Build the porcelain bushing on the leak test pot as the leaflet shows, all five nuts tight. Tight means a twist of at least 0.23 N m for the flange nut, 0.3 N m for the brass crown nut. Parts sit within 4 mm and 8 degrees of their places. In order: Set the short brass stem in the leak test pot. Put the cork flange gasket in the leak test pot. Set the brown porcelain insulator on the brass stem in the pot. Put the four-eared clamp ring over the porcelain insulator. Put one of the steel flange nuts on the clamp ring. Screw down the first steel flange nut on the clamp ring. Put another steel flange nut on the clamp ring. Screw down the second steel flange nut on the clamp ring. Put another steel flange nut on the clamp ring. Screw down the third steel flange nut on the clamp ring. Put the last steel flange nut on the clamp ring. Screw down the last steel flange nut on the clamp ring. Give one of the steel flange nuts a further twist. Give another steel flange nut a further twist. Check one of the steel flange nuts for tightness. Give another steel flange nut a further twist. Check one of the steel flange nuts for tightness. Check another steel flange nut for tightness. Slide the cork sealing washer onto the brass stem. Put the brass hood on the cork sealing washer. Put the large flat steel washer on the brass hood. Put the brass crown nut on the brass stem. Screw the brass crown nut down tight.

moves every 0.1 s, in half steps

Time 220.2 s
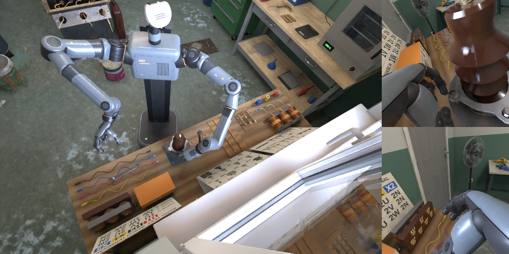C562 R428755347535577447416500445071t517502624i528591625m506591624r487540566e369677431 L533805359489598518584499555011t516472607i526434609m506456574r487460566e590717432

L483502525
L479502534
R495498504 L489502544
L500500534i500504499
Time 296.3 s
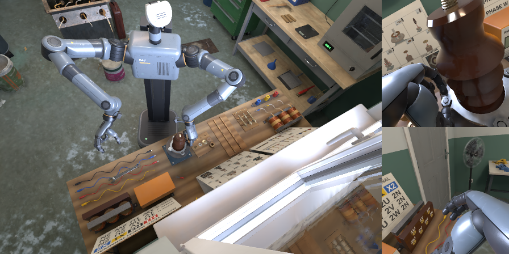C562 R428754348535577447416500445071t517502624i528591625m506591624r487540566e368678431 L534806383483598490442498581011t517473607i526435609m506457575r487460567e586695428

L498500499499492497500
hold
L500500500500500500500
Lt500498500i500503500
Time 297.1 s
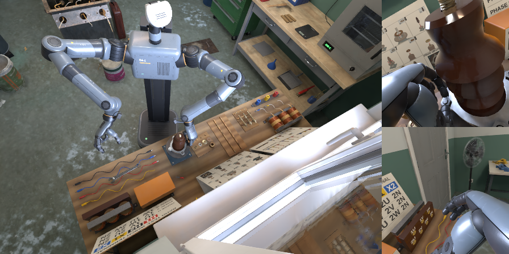C562 R428754348535577447416500445071t517502624i528591625m506591624r487540566e368678431 L534806383484598489439499579004t517469608i525440610m506457575r487460567e585695427

Lt501496497i499507496m500500499r500500499
Lt502487493i499514491m500500497r500500497
Lt503481489i498520486
Lm500500497r500500497
Lt503479489i498522486m500500497r500500497
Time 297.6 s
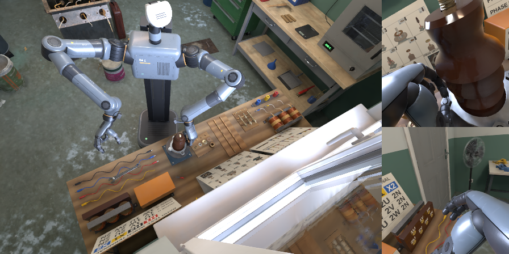C562 R428754347535577447416500445071t517502624i528591625m506591624r487540566e368678431 L534806383484598489439499579003t517468607i525440609m506456571r487460563e585695427

Lm500500497r500500497
Lm500500497r500500497
Lt504479488m500500497r500500497
L500502503500502500500
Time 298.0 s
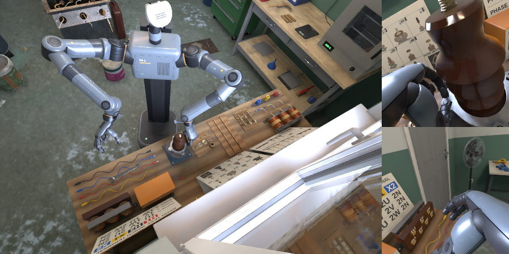C562 R428754347535577447416500445071t517502624i528591625m506591624r487540566e368678431 L534806382484598489439499579003t517468607i525441610m506456567r487460559e585695427

L502502501500514500500i498521484m500500497r500499498
L500502500500528500500
L500502500500534500500
L500502500500534500500m500499498r500499499
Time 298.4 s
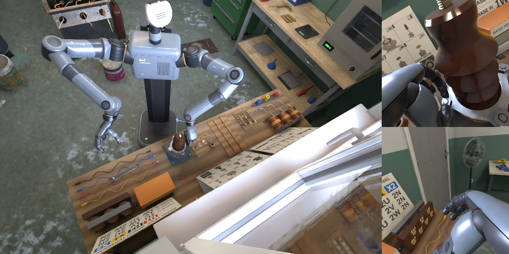C562 R428754348535577447416500445071t517502624i528591625m506591624r487540566e368678431 L534806382483598492456499590003t518468607i525441610m506456565r487459558e587693430

L500502500500522500500
hold
L499502502
hold
L499502502500504500500
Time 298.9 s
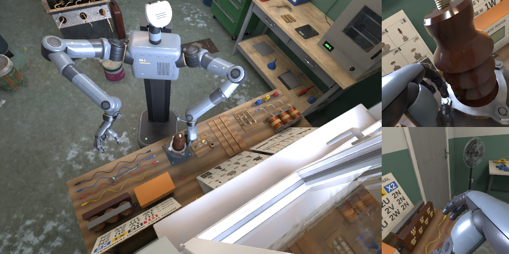C562 R428754348535577447416500445071t517502624i528591625m506591624r487540566e368678431 L534806382482598493461499592003t518468607i525441610m506455563r487458557e588692431

L497502500502516501500e513506516
L498502499502528501500e521508526
L497502500500524500500
hold
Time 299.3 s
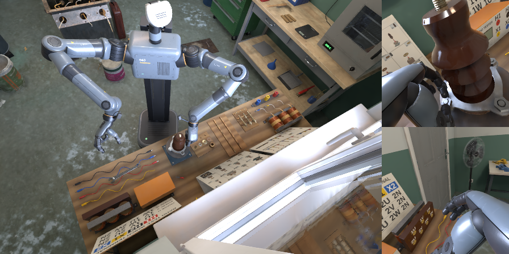C562 R428754348535577447416500445071t517502624i528591625m506591624r487540566e368678431 L534806382481598496474499597003t518468608i525441610m506455563r487458557e591693435

hold
hold
L497502500500518500500e513512519
L496502499499530502500e519512528
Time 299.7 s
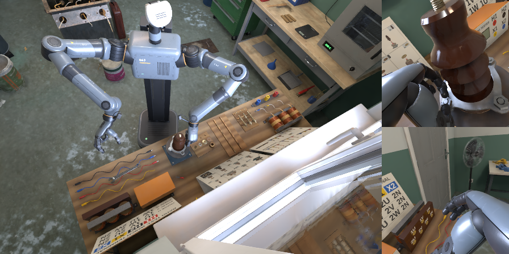C562 R428755347535577447416500445071t517502624i528591625m506591624r487540566e368678431 L534806382481598498479499598003t518468608i525441609m506455563r487458557e592694437

L497502500499524502500
hold
hold
L496502499500514500500e508508510
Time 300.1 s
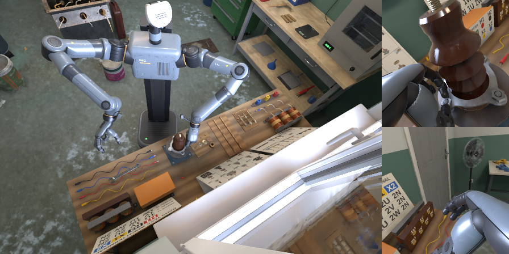C562 R428754347535577447416500445071t517502624i528591625m506591624r487540566e368678431 L534806382481598499489499599004t518468608i525441610m506455563r487458557e593694439

L496502499500524500500
hold
L496502502500508500500
hold
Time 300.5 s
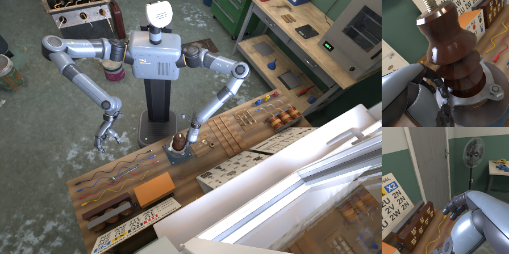C562 R428754348535577447416500445071t517502624i528591625m506591624r487540566e368678431 L534806382481598501499499600004t518468608i525441610m506455563r487458557e594694440

L496502502500502500500t502479489r500499499
L500500500500500500500
hold
hold
